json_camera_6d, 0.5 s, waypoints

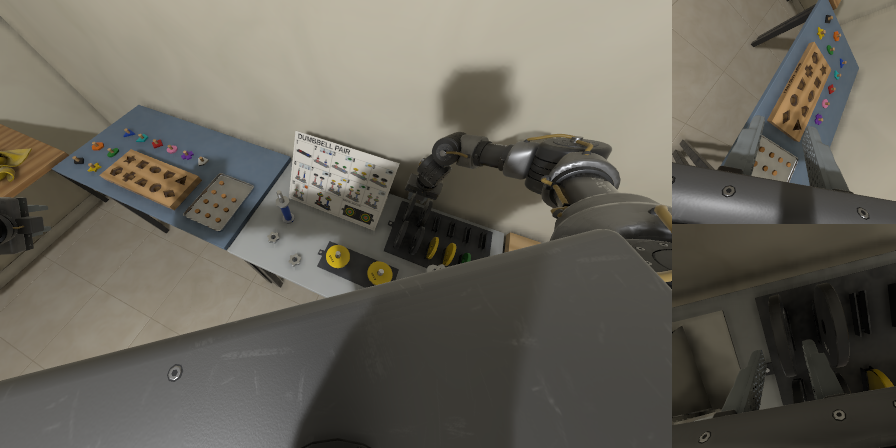R 312 -100 869, 9 30 95, 91 36 -20, 38. L -708 -13 536, -43 -16 89, 6 -99 -15, 40. Base. Head -14 62. Camera 860, 0 -47 -88
{"right": {"position": [0.312, -0.100, 0.869], "rotation": [0.403, -0.883, 0.241, 0.911, 0.361, -0.198], "gripper": 0.038}, "left": {"position": [-0.708, -0.013, 0.536], "rotation": [-0.901, 0.014, -0.433, 0.057, -0.987, -0.150], "gripper": 0.040}, "base": [0.000, 0.000, 0.000], "head": [-0.241, 1.080]}

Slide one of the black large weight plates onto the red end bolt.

{"right": {"position": [0.311, -0.078, 0.916], "rotation": [0.396, -0.884, 0.249, 0.915, 0.357, -0.189], "gripper": 0.038}, "left": {"position": [-0.708, -0.013, 0.536], "rotation": [-0.901, 0.013, -0.433, 0.057, -0.987, -0.150], "gripper": 0.040}, "base": [0.000, 0.000, 0.000], "head": [-0.240, 1.080]}
